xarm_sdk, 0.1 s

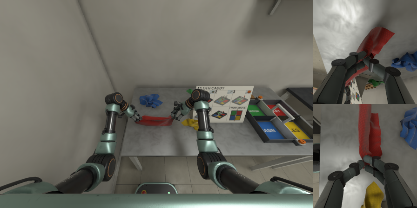R 538 -120 961, 6 47 -88, 100 -1 7, 0, tips 0 -9 146, 12 5 147, -12 6 146. L 543 120 934, 8 -46 -88, 94 33 -9, 0, tips 0 5 145, 12 -5 148, -12 -6 145. Base. Head 0 49. Camera 133 0 1551, 66 0 -75, 0 -100 0
right.set_servo_cartesian([537.9, -119.5, 961.5, 175.8, -28.0, 91.1])
right.set_gripper_position(0)
right.move_thumb(0.0, -8.8, 146.2)
right.move_index(11.5, 5.1, 147.3)
right.move_middle(-11.5, 6.5, 146.2)
left.set_servo_cartesian([543.2, 120.0, 934.3, -174.3, 27.6, 111.9])
left.set_gripper_position(0)
left.move_thumb(0.0, 5.4, 145.2)
left.move_index(11.5, -4.9, 147.7)
left.move_middle(-11.5, -5.7, 145.4)
base.move(0.0, 0.0, 0.0)
head.move(0.0, 48.6)

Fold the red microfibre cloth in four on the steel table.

right.set_servo_cartesian([514.2, -119.6, 944.7, 177.0, -28.0, 91.1])
right.move_thumb(0.0, 14.6, 133.0)
right.move_index(11.5, -13.6, 137.7)
right.move_middle(-11.5, -9.4, 138.4)
left.set_servo_cartesian([522.8, 119.4, 918.6, -172.9, 27.1, 112.0])
left.move_thumb(0.0, -14.9, 133.5)
left.move_index(11.5, 15.5, 137.4)
left.move_middle(-11.5, 8.9, 138.3)
base.move(-0.1, 0.0, 0.0)
